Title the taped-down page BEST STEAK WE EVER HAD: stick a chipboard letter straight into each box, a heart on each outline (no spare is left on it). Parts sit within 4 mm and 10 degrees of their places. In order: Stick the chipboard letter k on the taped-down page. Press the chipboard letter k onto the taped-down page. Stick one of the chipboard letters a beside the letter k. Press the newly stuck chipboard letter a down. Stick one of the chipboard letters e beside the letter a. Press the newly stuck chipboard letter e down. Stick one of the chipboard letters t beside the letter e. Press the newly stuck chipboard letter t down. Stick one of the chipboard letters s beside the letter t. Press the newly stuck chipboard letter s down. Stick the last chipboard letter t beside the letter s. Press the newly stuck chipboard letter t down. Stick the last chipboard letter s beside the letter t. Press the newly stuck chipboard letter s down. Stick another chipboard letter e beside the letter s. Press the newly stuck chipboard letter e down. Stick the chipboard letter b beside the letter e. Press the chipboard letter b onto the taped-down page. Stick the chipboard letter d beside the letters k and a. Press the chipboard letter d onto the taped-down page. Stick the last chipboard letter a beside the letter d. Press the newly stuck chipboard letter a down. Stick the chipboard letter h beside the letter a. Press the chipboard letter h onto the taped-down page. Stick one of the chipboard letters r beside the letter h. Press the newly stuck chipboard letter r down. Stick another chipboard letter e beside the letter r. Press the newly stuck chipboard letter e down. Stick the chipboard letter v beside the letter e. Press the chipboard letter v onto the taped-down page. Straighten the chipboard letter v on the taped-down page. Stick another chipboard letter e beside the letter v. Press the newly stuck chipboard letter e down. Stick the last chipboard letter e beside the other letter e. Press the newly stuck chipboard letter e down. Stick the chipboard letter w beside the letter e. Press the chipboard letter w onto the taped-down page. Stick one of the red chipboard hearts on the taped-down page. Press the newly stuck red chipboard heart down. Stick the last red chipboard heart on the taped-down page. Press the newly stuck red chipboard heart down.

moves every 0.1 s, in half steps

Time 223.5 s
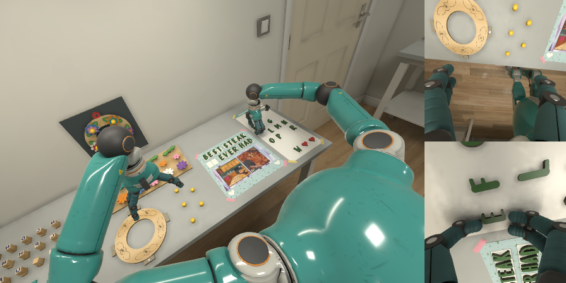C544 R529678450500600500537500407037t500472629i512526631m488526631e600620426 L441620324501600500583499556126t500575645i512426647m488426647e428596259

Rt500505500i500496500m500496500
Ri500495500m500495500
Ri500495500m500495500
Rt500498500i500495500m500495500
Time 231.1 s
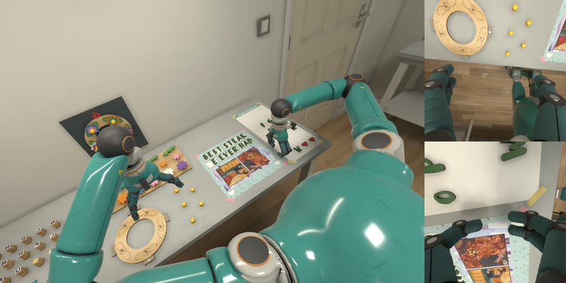C544 R550671404499600500543500410036t500472630i512526631m488526631e619614423 L441620324501600500583499556126t500575645i512426647m488426647e428596259

R595502508
R589506508498498499500
R572508506500496500500
R551508504
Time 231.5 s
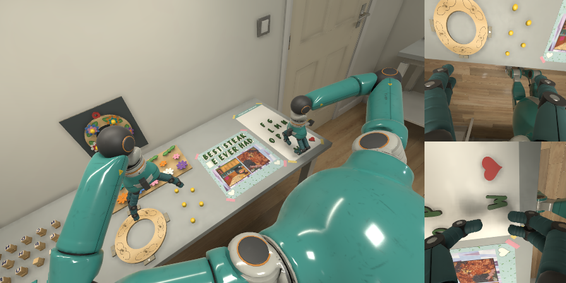C544 R567672406499600500544501410036t500472630i512526631m488526631e640608415 L441620324501600500583499556126t500575645i512426647m488426647e428596259

R526506501
R508504502
hold
hold
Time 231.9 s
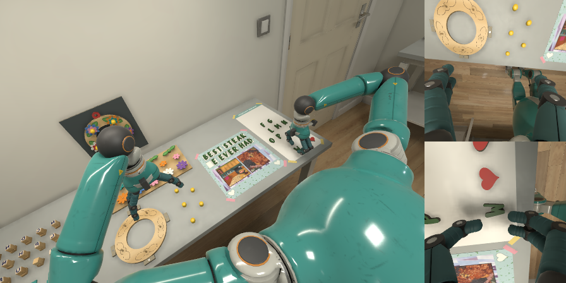C544 R569673406499600500544500410036t500472630i512526631m488526631e644606412 L441620324501600500583499556126t500575645i512426647m488426647e428597259

R502508501
R502518501499500497500
R502520501
R500516500500500500500
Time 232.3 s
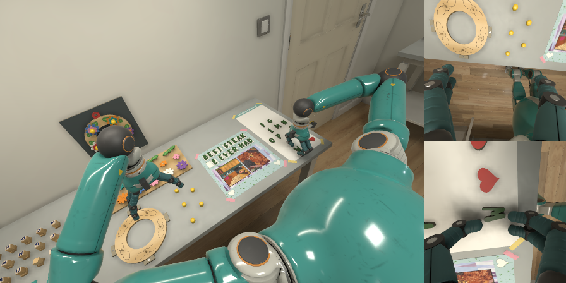C544 R570676406501600500544499410036t500472630i512526631m488526631e643608413 L441620324501600500583499556126t500575645i512426647m488426647e428597259

R500510500
R500506500
R500504500
hold
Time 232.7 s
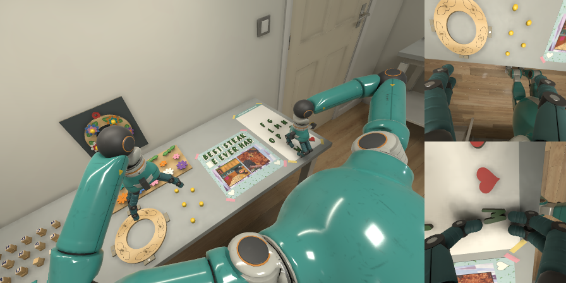C544 R570678406500600500544500410036t500472630i512526631m488526631e643608413 L441620324501600500583499556126t500575645i512426647m488426647e428597259

hold
Rt500505500i500495500m500496500
Rt500506500m500495500
Ri500494500m500495500
Rt500499500i500495500m500495500
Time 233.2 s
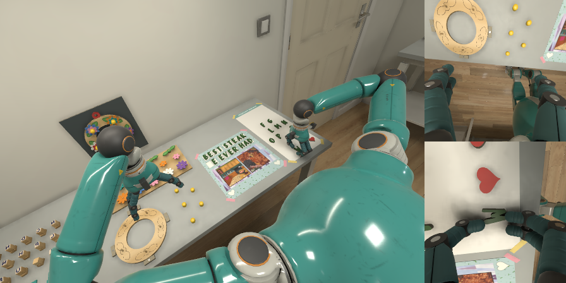C544 R570678406500600500544500410028t500476630i512522631m488522631e643608413 L441620324501600500583499556126t500575645i512426647m488426647e428597259

Rt500499499i500498499m500500499
Rt500501498i500497498m500499499
Rt500502498i500498498
Rt500503499i500497499m500498500
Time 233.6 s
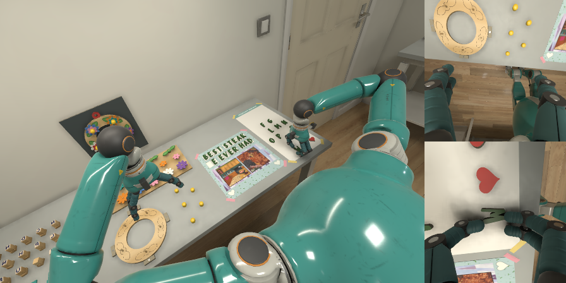C544 R570678406500600500544500410028t500476629i512521631m488521630e643608413 L441620324501600500583499556126t500575645i512426647m488426647e428597259

R498498499
R498494499i500496499
R494490499t500503499
R480484500i500495498e482500511
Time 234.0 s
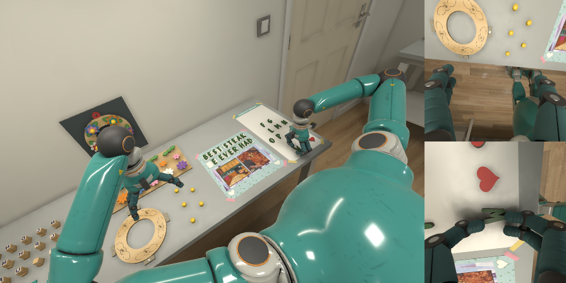C544 R569677406500600500544500410027t500476629i512521631m488519630e643608413 L441620324501600500583499556126t500575645i512426647m488426647e428597259

R461482498m500499500e463504523
R440484497
R421488495
R408488493
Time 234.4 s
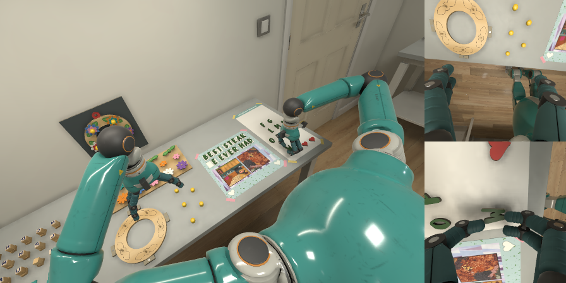C544 R557673405500600500544500410026t500476629i512521631m488518630e630612420 L441620324501600500583499556126t500575645i512426647m488426647e428597259

R402490493
R400494492
R400496492
R402496493
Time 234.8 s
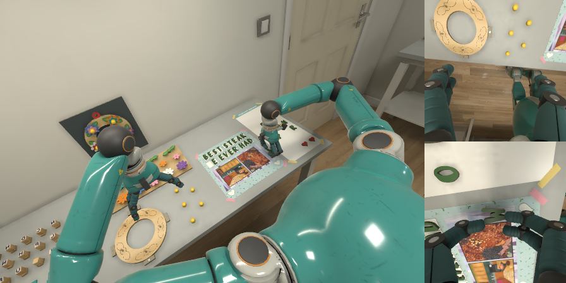C544 R536671403500600499544499410026t500476629i512521631m488518630e607617426 L441620324500600500583500556126t500575645i512426647m488426647e428597260

R402496493e399504500
R400498492
R400498492
R402500493
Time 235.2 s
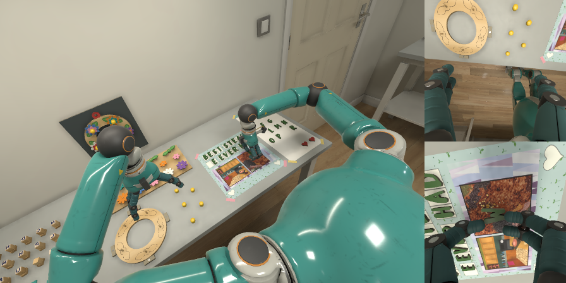C544 R514671401501600499544499410026t500476629i512521631m488518630e585619424 L441620324500600500583500556126t500575645i512426647m488426647e428596259

R402500493
R402500493
R400500492
R400504492
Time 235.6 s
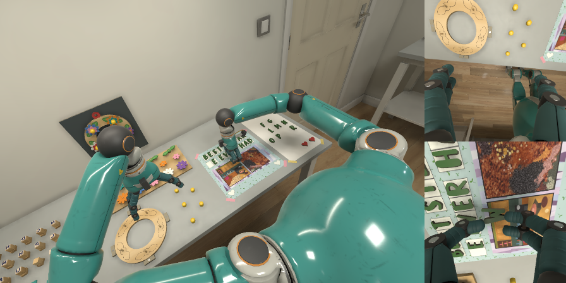C544 R493671399501600499544499410026t500476629i512521631m488518630e565619417 L441620324500600500583500556126t500575645i512426647m488426647e428596259

R402508493
R406510494
R413512493
R430512494
